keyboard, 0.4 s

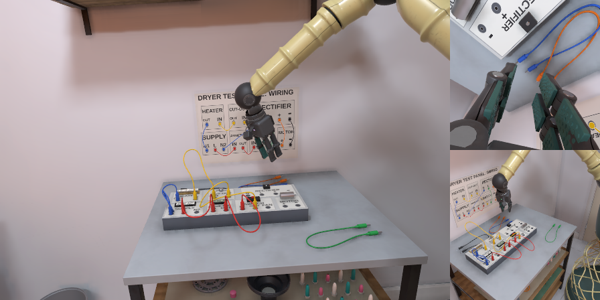R 145 333 991, 34 92 20, -51 0 86, 34. Camera 499, -2 30 95, 100 6 0

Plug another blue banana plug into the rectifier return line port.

> d49 f68 w24 i2 e22 l7
